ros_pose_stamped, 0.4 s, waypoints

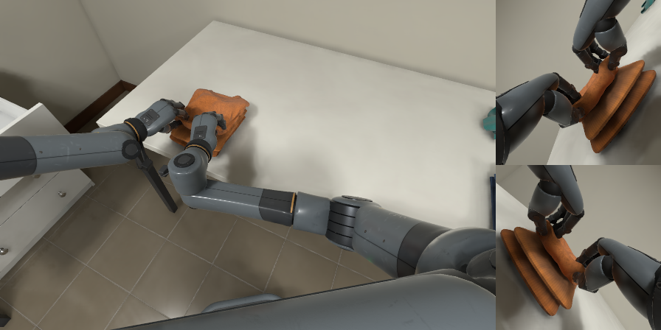R 605 12 872, 54 -37 -76, 80 -5 59, 3, tips 17 43 120, 25 63 126, 6 63 126, -13 54 121. L 663 109 870, 56 -32 -76, -41 69 -60, 3, tips 18 -42 121, 25 -62 125, 6 -61 126, -13 -54 121. Base. Head -9 56. Camera 121 -11 1400, 55 -9 -83, -16 -99 0
right_pose: {position: {x: 0.6049, y: 0.0117, z: 0.8716}, orientation: {x: 0.718, y: 0.603, z: 0.092, w: 0.335}}
right_gripper: {position: 0.0034}
right_thumb: {thumb_x: 0.0171, thumb_y: 0.0430, thumb_z: 0.1204}
right_index: {index_x: 0.0249, index_y: 0.0631, index_z: 0.1257}
right_middle: {middle_x: 0.0056, middle_y: 0.0627, middle_z: 0.1256}
right_ring: {ring_x: -0.0132, ring_y: 0.0542, ring_z: 0.1214}
left_pose: {position: {x: 0.6629, y: 0.1090, z: 0.8703}, orientation: {x: -0.299, y: 0.890, z: -0.258, w: 0.230}}
left_gripper: {position: 0.0030}
left_thumb: {thumb_x: 0.0183, thumb_y: -0.0417, thumb_z: 0.1210}
left_index: {index_x: 0.0248, index_y: -0.0620, index_z: 0.1253}
left_middle: {middle_x: 0.0056, middle_y: -0.0605, middle_z: 0.1255}
left_ring: {ring_x: -0.0131, ring_y: -0.0536, ring_z: 0.1214}
base: {forward: 0.0000, left: 0.0000, turn_left: 0.000}
head: {pan: -0.157, tilt: 0.979}

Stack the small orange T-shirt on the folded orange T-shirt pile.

right_pose: {position: {x: 0.6041, y: 0.0125, z: 0.8711}, orientation: {x: 0.716, y: 0.602, z: 0.092, w: 0.340}}
right_gripper: {position: 0.0000}
right_thumb: {thumb_x: 0.0206, thumb_y: 0.0666, thumb_z: 0.1087}
right_index: {index_x: 0.0229, index_y: 0.0394, index_z: 0.1162}
right_middle: {middle_x: 0.0056, middle_y: 0.0495, middle_z: 0.1194}
right_ring: {ring_x: -0.0134, ring_y: 0.0540, ring_z: 0.1213}
left_pose: {position: {x: 0.6620, y: 0.1095, z: 0.8697}, orientation: {x: -0.299, y: 0.891, z: -0.257, w: 0.227}}
left_gripper: {position: 0.0000}
left_thumb: {thumb_x: 0.0214, thumb_y: -0.0672, thumb_z: 0.1080}
left_index: {index_x: 0.0228, index_y: -0.0389, index_z: 0.1163}
left_middle: {middle_x: 0.0056, middle_y: -0.0465, middle_z: 0.1195}
left_ring: {ring_x: -0.0132, ring_y: -0.0516, ring_z: 0.1214}
head: {pan: -0.156, tilt: 0.977}
